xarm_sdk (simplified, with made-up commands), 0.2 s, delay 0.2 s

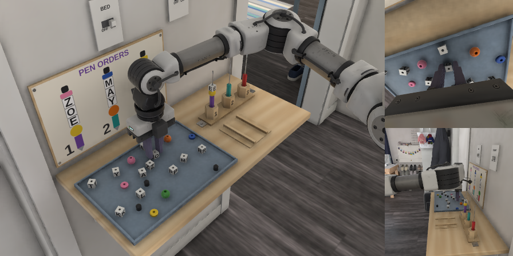R 702 262 25, 0 0 -100, -9 -100 0, 21. Camera 170 684 670, 52 -56 -65, -73 -68 -1
arm.set_servo_cartesian([702.2, 261.9, 24.5, 180.0, 0.0, -5.4])
arm.set_gripper_position(161)

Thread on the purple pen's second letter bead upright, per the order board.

arm.set_servo_cartesian([702.5, 261.5, 29.5, 180.0, 0.0, -5.4])
arm.set_gripper_position(1)
